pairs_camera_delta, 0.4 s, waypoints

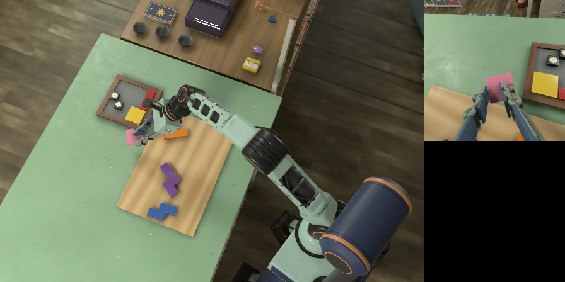R -237 -13 1890, -63 41 66, -13 -89 43, 26. Base. Camera 2660, 4 -43 -90

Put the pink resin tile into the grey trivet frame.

position x=-61 y=-72 z=+43 rotation rx=+0.3 ry=+7.0 rz=+15.8 grip=-9 | base forward=+0 left=+0 turn_left=+0.0
